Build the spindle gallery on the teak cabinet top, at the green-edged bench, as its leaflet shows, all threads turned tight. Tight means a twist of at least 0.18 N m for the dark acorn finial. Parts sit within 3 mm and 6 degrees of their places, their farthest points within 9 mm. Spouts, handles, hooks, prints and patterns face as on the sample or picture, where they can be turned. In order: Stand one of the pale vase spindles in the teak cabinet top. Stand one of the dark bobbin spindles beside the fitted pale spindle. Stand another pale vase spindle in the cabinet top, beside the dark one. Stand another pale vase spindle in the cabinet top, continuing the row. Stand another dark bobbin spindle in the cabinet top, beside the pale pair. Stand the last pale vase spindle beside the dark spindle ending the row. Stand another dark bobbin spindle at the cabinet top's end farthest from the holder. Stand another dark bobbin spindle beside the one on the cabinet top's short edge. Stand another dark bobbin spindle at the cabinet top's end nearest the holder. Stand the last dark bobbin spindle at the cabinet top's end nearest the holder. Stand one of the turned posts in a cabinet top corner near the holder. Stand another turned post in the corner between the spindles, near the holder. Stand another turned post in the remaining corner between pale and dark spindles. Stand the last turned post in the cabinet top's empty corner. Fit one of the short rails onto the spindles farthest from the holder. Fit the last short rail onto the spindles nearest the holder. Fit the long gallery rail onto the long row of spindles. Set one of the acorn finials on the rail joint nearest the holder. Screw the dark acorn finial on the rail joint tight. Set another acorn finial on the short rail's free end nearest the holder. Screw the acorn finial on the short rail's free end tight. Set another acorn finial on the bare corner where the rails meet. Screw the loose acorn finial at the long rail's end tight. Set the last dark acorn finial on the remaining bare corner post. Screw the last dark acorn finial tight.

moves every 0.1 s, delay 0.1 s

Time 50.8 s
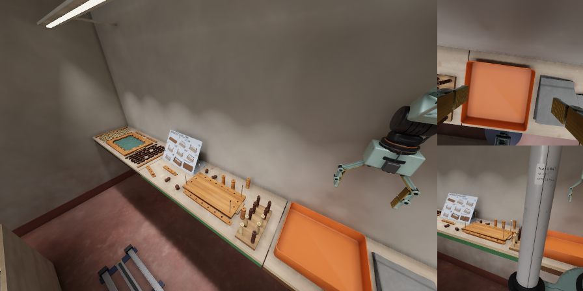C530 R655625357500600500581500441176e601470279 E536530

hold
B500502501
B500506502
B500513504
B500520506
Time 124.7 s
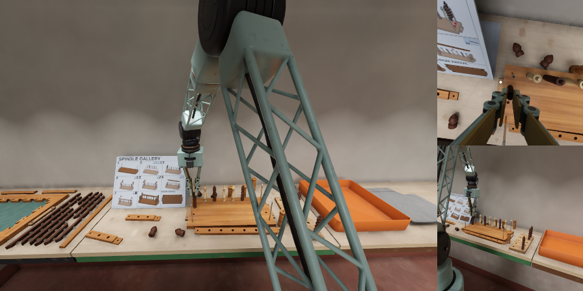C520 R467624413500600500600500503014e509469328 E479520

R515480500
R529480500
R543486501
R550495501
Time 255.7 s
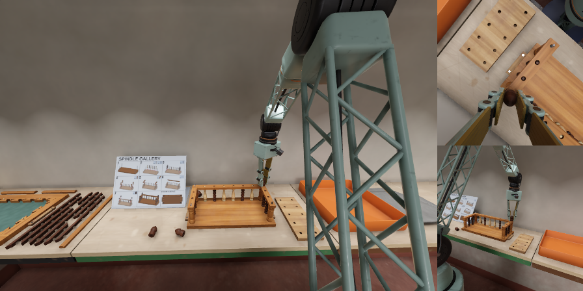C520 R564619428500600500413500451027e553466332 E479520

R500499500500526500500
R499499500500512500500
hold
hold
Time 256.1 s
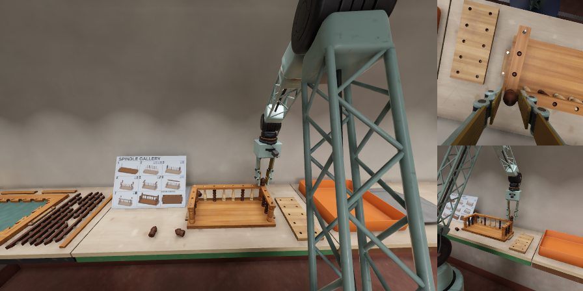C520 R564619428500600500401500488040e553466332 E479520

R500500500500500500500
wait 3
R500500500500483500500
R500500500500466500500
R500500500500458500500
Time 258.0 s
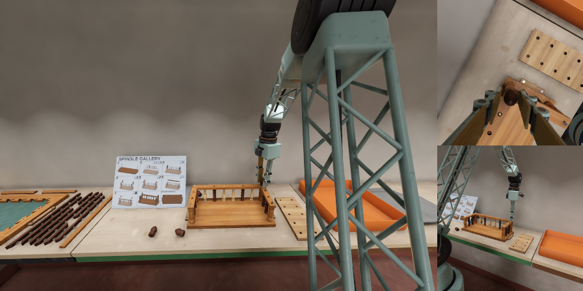C520 R564619428500600500537500407040e553466332 E479520

R500500500500459500500
R500500500500458500500
R500500500500459500500
R500500500500459500500
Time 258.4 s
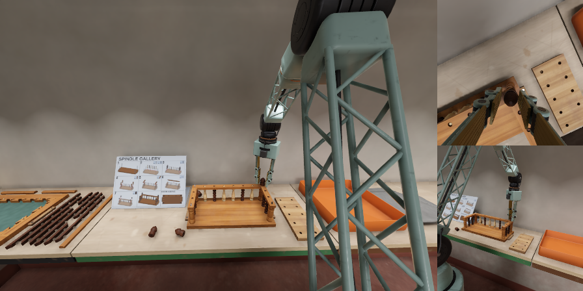C520 R564619428500600500588500453040e553467332 E479520

R500500500500459500500
R500500500500459500500
R500500500500459500500
R500500500500459500500
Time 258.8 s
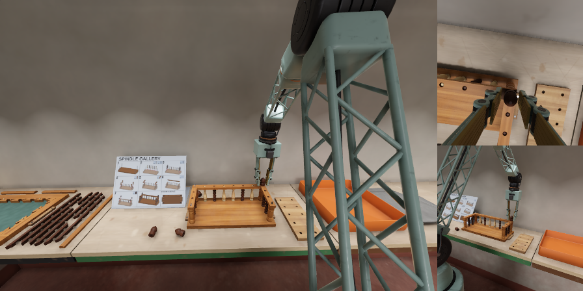C520 R564619428500600500599500512040e553466332 E479520

R500500499500459500500
R500500500500459500500
R500500500500459500500
R500500500500459500500
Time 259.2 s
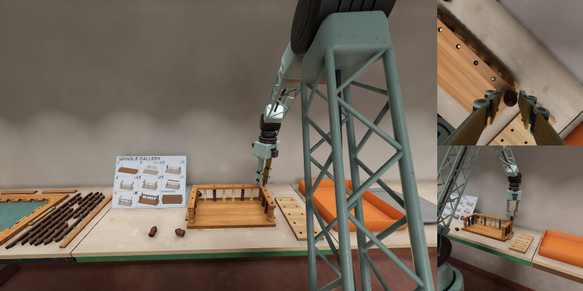C520 R564619428500600500575500567040e553466332 E479520

R500500500500459500500
R500500500500458500500
R500500500500458500500
R500500500500459500500
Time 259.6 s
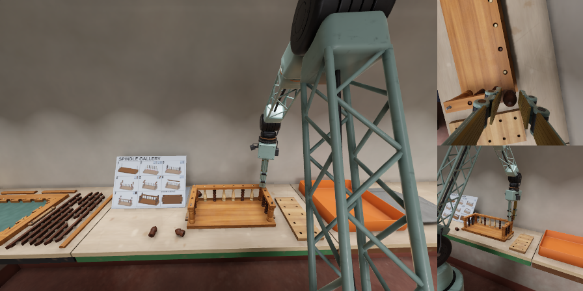C520 R564619428500600500522500597040e553467332 E479520

R500500500500459500500
R500500500500459501500
R500500500500459501500
R501500500500459500500
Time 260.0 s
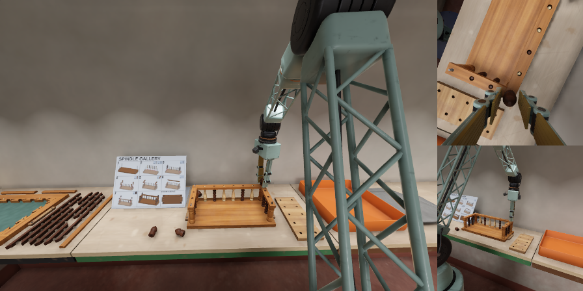C520 R564619428500600500462500593040e553466332 E479520

R500500500500458500500
R500500500500458500500
R500500500500462500460
R500500500501475500500
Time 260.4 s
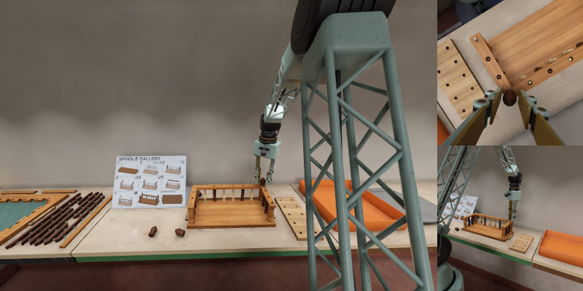C520 R564619428500600499415500553040e553467332 E479520

R500500500501488500500
R500500500500496500500
hold
hold
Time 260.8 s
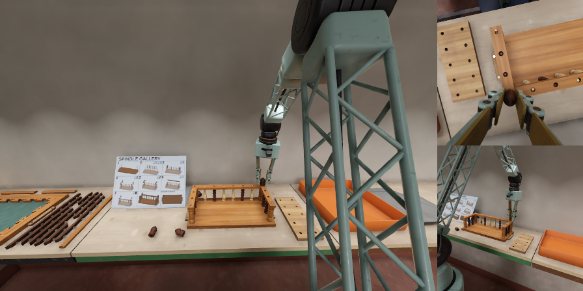C520 R564619428500600500405500531027e553466332 E479520

hold
hold
R499500500500517500500
R499500500500535500500
R499500500500542500500
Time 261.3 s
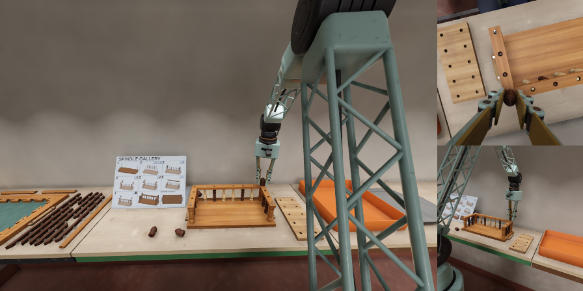C520 R564619428500600500406500533027e553466332 E479520

R499500500500542500500
R499500500500542500500
R499500500500542500500
R499500500500542500500
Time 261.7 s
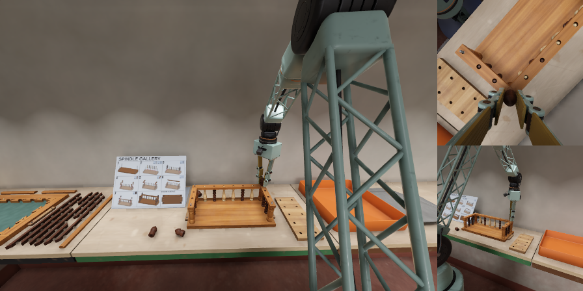C520 R564619428500600500447500585027e553466332 E479520

R499500500500542500500
R499500500500543500500
R499500500500543500500
R499500500500542500500
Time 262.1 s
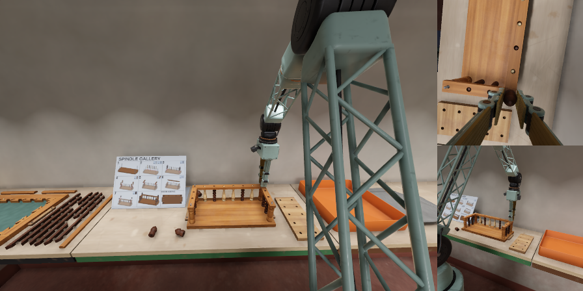C520 R564619428500600500506500600027e553466332 E479520

R499500500500542500500
R499500500500542500500
R499500500500542500500
R499500500500542500500
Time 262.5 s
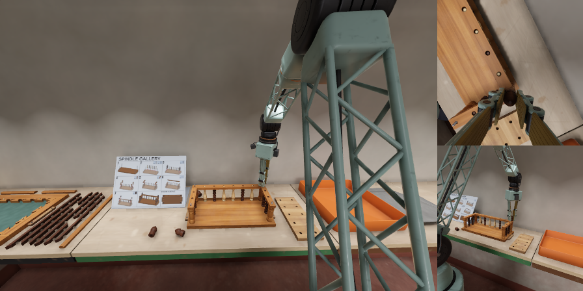C520 R564619428500600500562500579027e553466332 E479520

R499500500500542500500
R499500500500543501500
R499500500500542501500
R499500500500542500500
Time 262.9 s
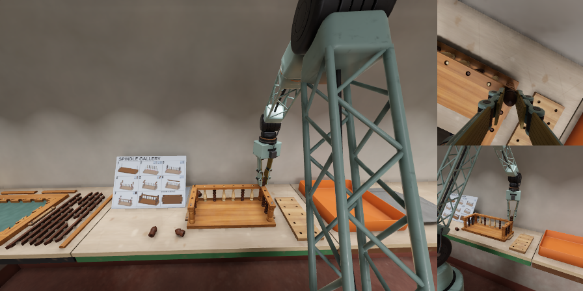C520 R564619428500600500593500536027e553466332 E479520

R499500500499542500500
R499500500500542501500
R499499500500542500500
R499499500500542500500
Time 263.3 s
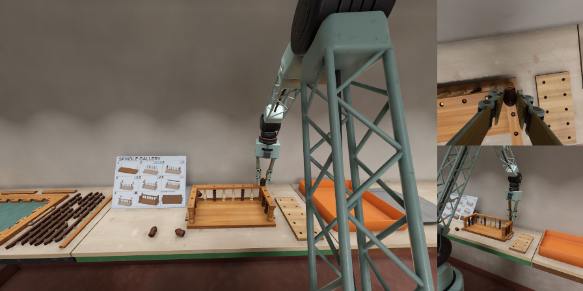C520 R564619428500600500595500468027e553466332 E479520

R499499500500542501500
R500499500500542501500
R499499500500542500500
R499499500500541500500
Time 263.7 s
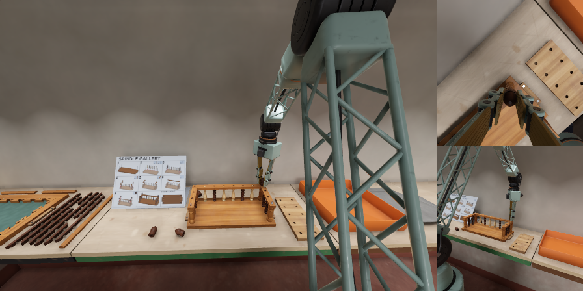C520 R564619428500600500559500419027e553467332 E479520

R499499500500541500500
R500499500500542500500
R499499500500542500500
R499499500500541500500
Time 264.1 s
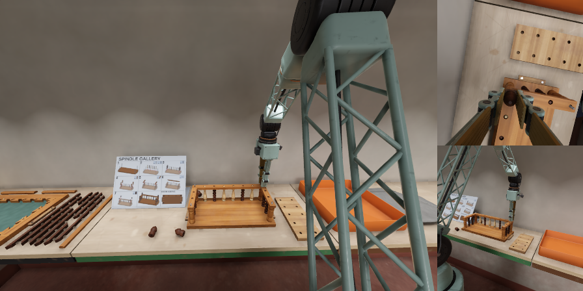C520 R564619428500600500509500400027e553467332 E479520

R499499500500541500500
R500499500500542500500
R499499500500541500500
R499499500500541500500
